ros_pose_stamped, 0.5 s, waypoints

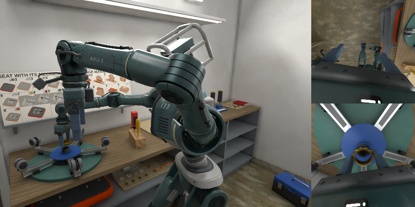R 595 -366 901, 0 0 -100, 35 94 0, 57. L 431 213 1202, 0 0 -100, 0 -100 0, 110. Base. Camera 357 766 1408, -26 -93 -25, -96 26 1
right_pose: {position: {x: 0.5950, y: -0.3659, z: 0.9010}, orientation: {x: 0.180, y: 0.984, z: -0.002, w: 0.000}}
right_gripper: {position: 0.0572}
left_pose: {position: {x: 0.4309, y: 0.2133, z: 1.2018}, orientation: {x: 1.000, y: 0.000, z: 0.000, w: 0.000}}
left_gripper: {position: 0.1100}
base: {forward: 0.0000, left: 0.0000, turn_left: 0.000}

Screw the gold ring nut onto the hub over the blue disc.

right_pose: {position: {x: 0.5960, y: -0.3663, z: 0.8858}, orientation: {x: 0.171, y: 0.985, z: -0.002, w: 0.000}}
right_gripper: {position: 0.0476}
left_pose: {position: {x: 0.4304, y: 0.2131, z: 1.2020}, orientation: {x: 1.000, y: 0.000, z: 0.000, w: 0.000}}
